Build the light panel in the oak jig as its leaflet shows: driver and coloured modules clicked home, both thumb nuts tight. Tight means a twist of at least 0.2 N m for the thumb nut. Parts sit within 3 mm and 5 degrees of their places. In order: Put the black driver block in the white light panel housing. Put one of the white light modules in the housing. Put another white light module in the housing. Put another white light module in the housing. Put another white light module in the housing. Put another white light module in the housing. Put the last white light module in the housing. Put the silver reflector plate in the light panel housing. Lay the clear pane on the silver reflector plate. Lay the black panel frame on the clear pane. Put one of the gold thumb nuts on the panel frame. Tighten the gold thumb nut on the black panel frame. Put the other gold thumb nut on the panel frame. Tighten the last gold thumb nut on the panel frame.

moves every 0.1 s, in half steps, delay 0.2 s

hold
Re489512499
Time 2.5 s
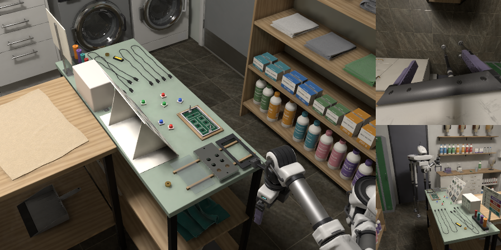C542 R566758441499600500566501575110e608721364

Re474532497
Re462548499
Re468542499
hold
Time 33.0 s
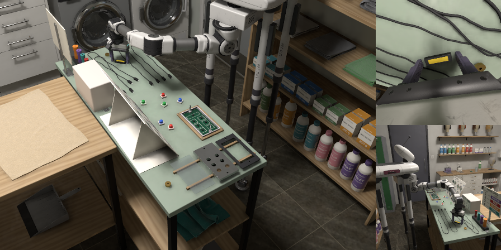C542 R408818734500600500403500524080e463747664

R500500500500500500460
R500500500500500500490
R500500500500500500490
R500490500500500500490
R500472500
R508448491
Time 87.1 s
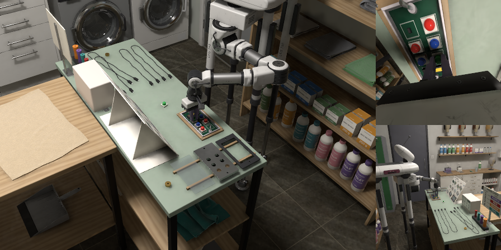C542 R511814609500600499416500445014e601751617

R500504500
R500498500
hold
hold
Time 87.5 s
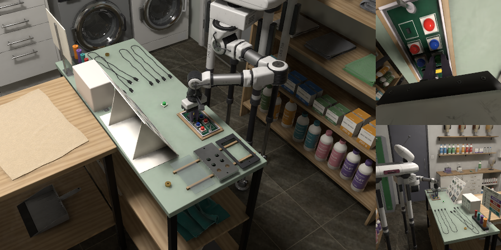C542 R511816609500600500416500445014e601751617

R498498501500500500510
R498498501500500500508
hold
R500498500
hold
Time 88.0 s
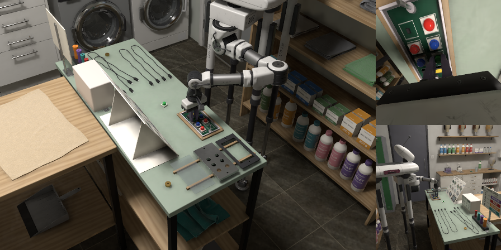C542 R511816609500600500416500445014e601751617

hold
R500498500
R500490500
R500482500
R500468500
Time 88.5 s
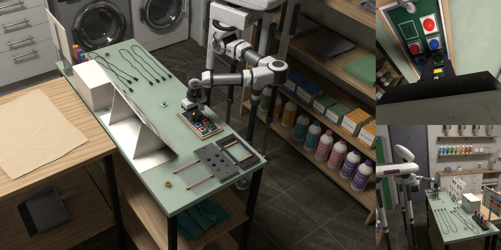C542 R511815609500600500416500445022e601751617

R495456504
R473452522500496500500
R447460547500490500500
R425476564500484500500e425482457
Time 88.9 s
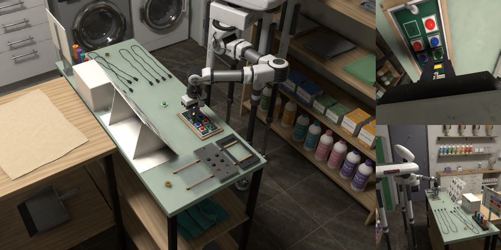C542 R511809609500600500416500445022e601748617

R414490571500478500500e407486452
R411498574502474499500
R411502574502474499500
R413504573500476500500
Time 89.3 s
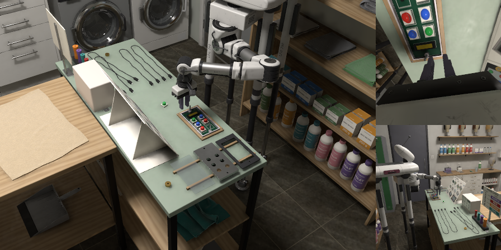C542 R497803620500600499423500437022e587743610

R420506567500480500500
R440516551
R463526530501496502500
R485522513
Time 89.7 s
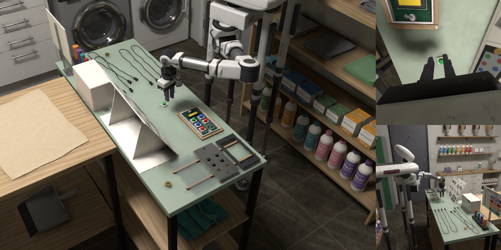C542 R480804635501600500434500425022e564740603

hold
hold
R500500500
hold
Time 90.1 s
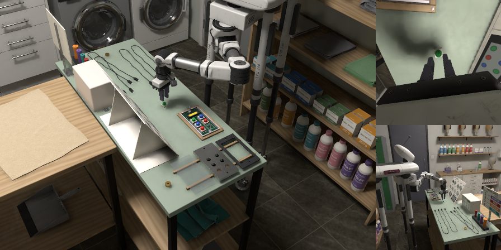C542 R475808639500600500436500424022e557741602

R498506501500500500511
R498518501
R496528501
R498530501
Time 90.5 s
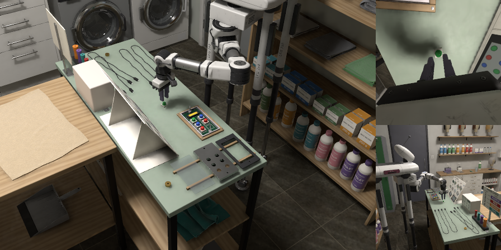C542 R475809639500600500435500424022e557741602

R498528501
R500524500
R500516500
R500508500
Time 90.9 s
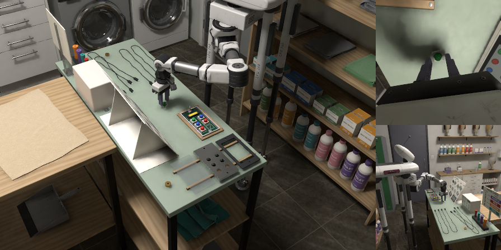C542 R474814639500600500435500424033e556744602

hold
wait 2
R500500500500500500466
hold
hold
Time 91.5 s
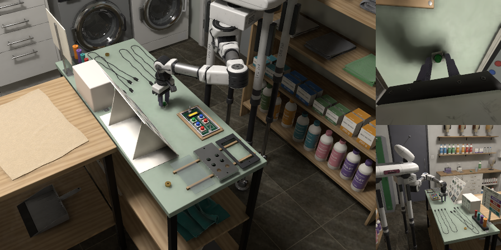C542 R474816639500600500435500424033e556745601

hold
hold
hold
R500490500
R500472500
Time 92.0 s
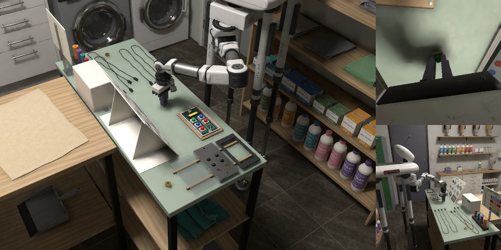C542 R474816639500600500435500424014e556745601

R508448493500502500500
R524426483
R548432465500506500500e571480515
R578458446502512499500
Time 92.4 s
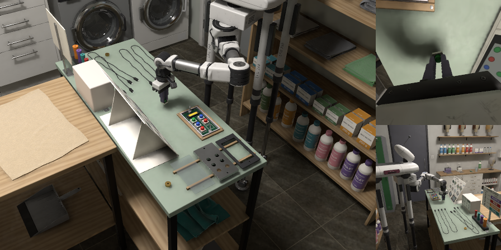C542 R475809639500600500435499424014e557742602

R597486432502516499500
R605496426500518500500
R605500426499518498500
R605500426499518498500
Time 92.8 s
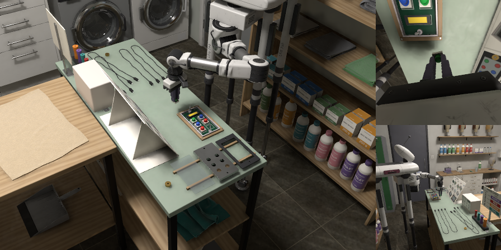C542 R491801627499600501429500430014e577741606

R603502426500518500500
R605500426498518501500
R600506429500514500500
R591514434499510498500
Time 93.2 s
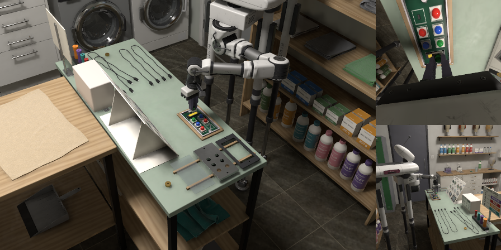C542 R513801612499600501420500440014e601745618

R568528449
R538536472
R514534490
R503518497
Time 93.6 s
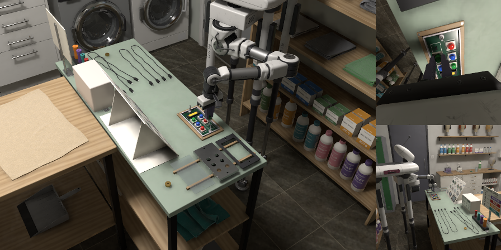C542 R530805600500600501417500444014e614750629

R500506500
hold
hold
R501516502
R501530504498498501500
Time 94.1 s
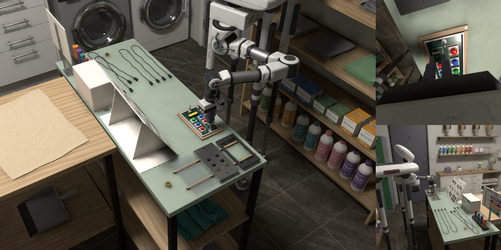C542 R530808600500600500417500444014e615752630

R501534504
R501526502500498500500
R500520500
R500522500
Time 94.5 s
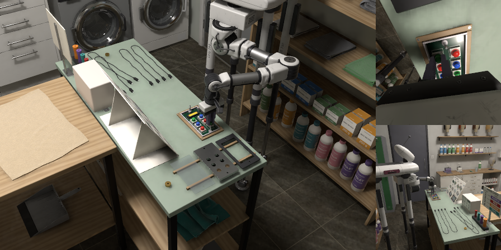C542 R531813600500600499417500444014e616754630

R500520500
hold
R500506500
R500500500
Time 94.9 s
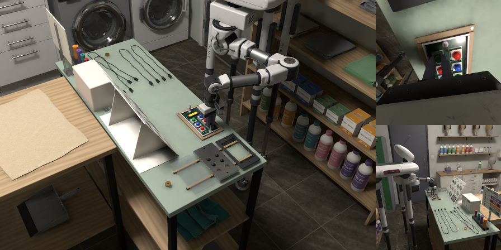C542 R531815600500600500418500443014e616755630

hold
hold
R500500500501500502510
R500500500501500502509
R500500500500500500500
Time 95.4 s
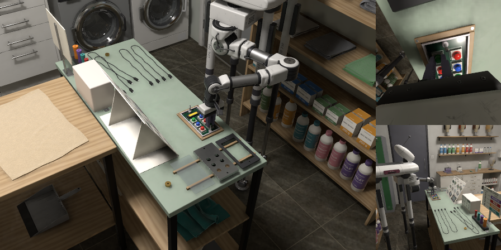C542 R531815600500600500418500443014e616755630

hold
hold
hold
R500498500
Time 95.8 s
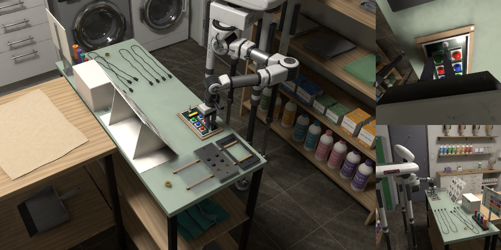C542 R531815600500600500417500444023e616755630

R500490500
R500482500
R500470500
R499462502
R485452513
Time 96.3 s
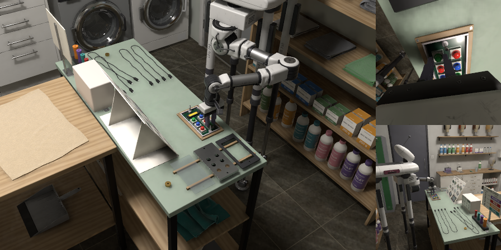C542 R530813600500600500418500443023e616754630

R467450528
R446464545500502500500
R440482551
R446494545e460498464
